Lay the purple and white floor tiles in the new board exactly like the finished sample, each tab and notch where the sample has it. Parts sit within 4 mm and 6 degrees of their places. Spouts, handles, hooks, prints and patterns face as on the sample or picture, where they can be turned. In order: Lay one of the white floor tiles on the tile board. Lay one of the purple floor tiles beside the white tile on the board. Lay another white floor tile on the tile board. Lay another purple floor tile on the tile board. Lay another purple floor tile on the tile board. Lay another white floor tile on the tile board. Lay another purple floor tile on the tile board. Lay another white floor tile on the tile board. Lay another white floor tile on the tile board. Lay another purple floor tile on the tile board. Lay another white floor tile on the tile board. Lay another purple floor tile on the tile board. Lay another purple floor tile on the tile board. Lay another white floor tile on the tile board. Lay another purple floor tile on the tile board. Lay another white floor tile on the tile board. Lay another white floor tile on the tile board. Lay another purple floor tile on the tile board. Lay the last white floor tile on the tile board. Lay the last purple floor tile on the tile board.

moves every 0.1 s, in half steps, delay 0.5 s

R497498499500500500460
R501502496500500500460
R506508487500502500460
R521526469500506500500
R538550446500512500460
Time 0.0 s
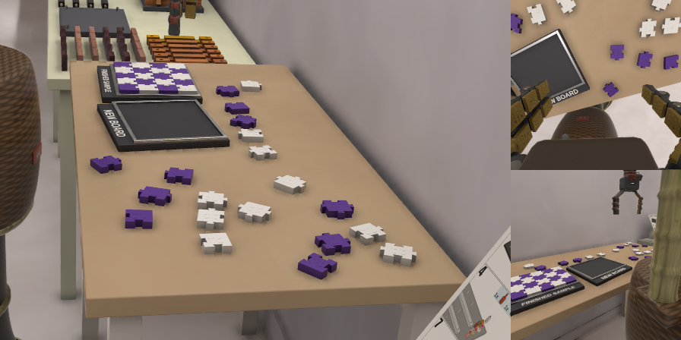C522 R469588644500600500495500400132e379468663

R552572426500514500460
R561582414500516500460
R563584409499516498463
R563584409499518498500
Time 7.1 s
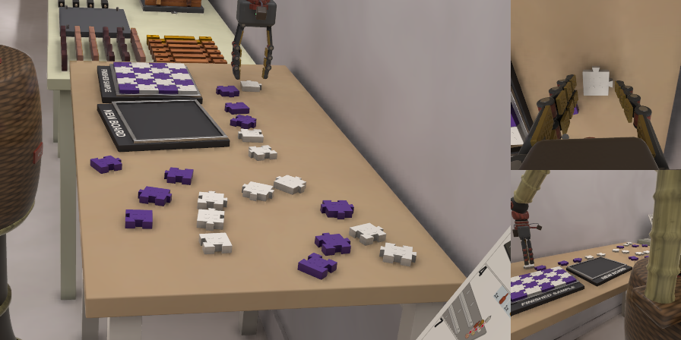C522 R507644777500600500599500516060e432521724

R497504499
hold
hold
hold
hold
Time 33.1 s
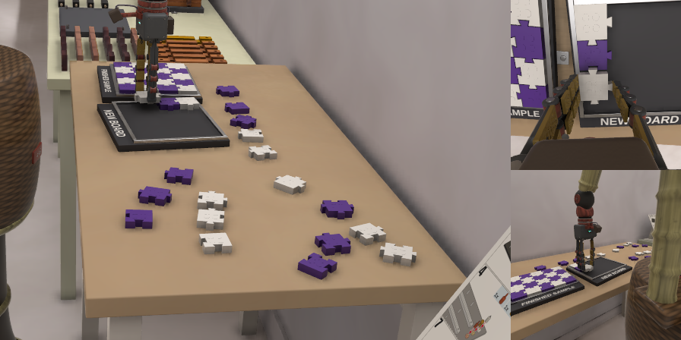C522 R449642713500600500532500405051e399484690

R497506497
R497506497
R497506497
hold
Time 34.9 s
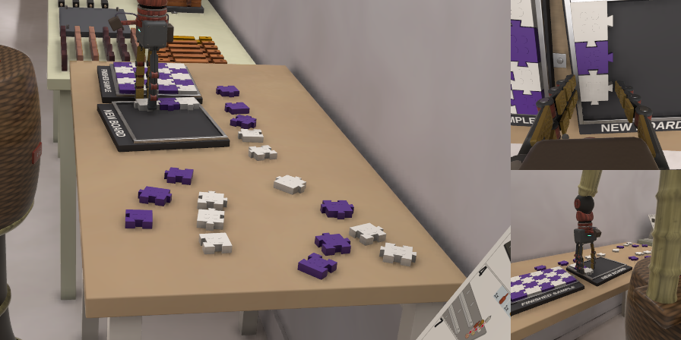C522 R449646713500600499532499405061e402486691

R507478383500544500500
R509488371498548501500
R509492371498548501500
R509496371498548501500
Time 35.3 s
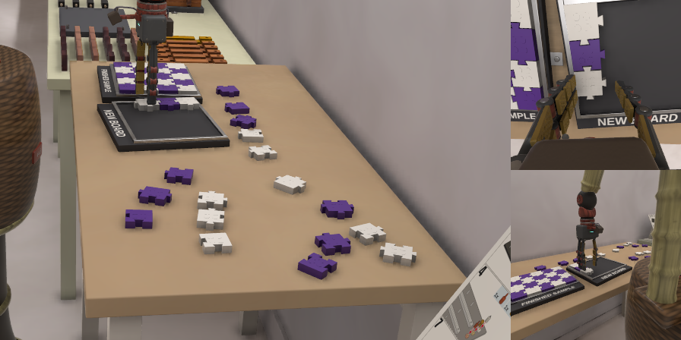C522 R450640707500600500524500403061e398482686

R508498369497550499500
R508498369497550499500
R508498369496548499500
R510496369496548501500
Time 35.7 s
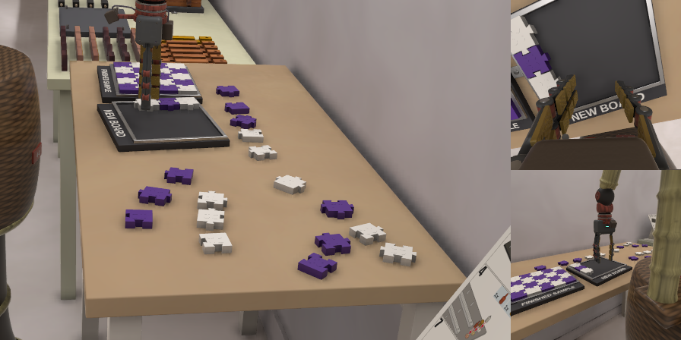C522 R452638683500600501493501400061e396480675

R510498369496550501500
R510498367497550499500
R508498368497548499500
R508496369498548501500
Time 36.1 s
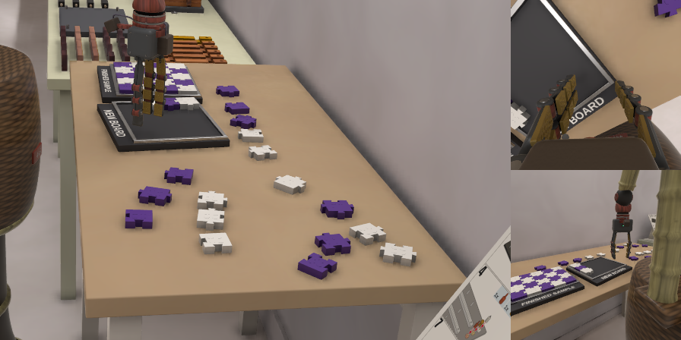C522 R453638661500600501464501407061e397480666

R508498369496550501500
R510504369496550501500
R511510371496550499500
R511518371497548499500
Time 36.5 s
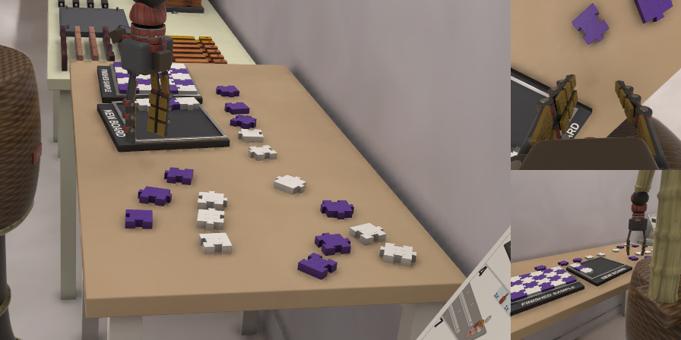C522 R455638635500600501435501424061e399482655

R508524374498548501500
R508528385498544501500
R507528402496538499500
R505522430496526499500
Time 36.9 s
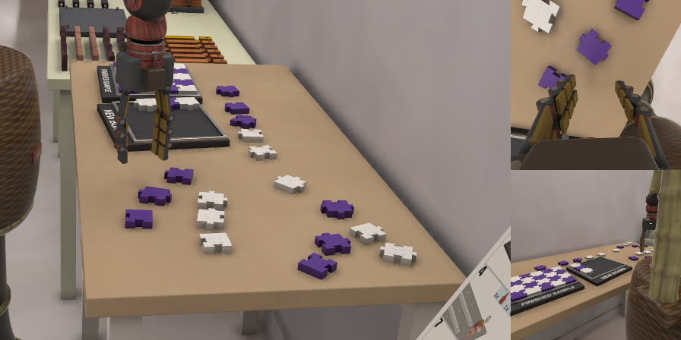C522 R458639605500600501411500454061e403487638

R502514459497516499500
R503504484
R499500498498502501500
hold
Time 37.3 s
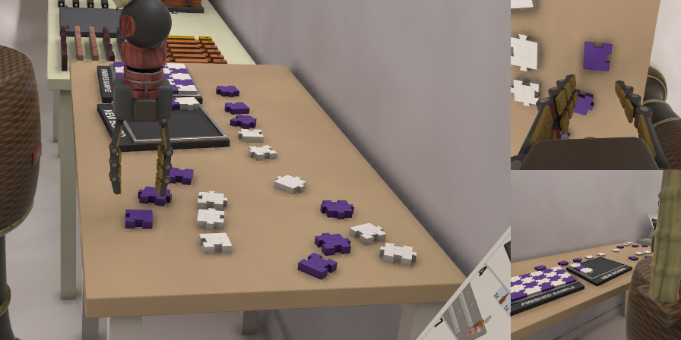C522 R459643584500600502402500479061e406493627

R498498501
hold
hold
R499496503
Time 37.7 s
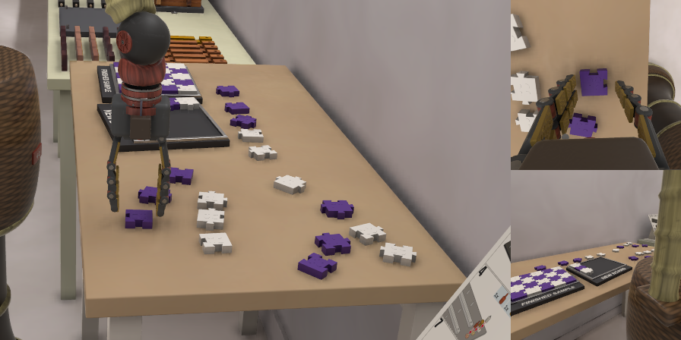C522 R460646576500600501401500489061e408498621

R499496504
Re509496497
hold
hold
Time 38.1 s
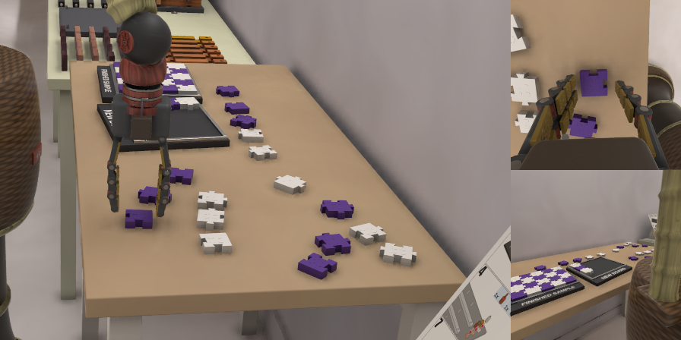C522 R460647576500600500401500489061e408498621

R497498503
hold
R499500503
R500508500
R500514500
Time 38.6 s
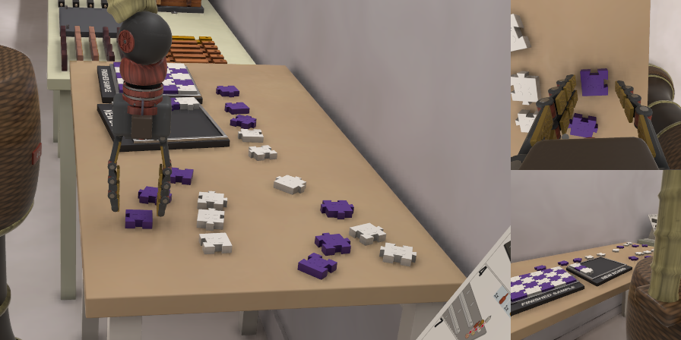C522 R460647576500600500401500489061e409497621

R498514501
R498506501
hold
R499496503
hold
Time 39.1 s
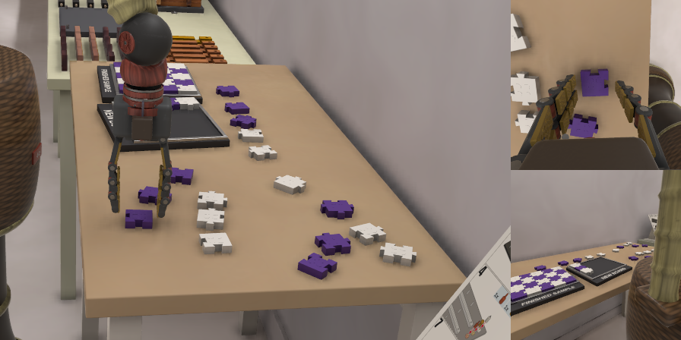C522 R460648576500600500401500489061e410499620

hold
R498496501499500498479
hold
hold
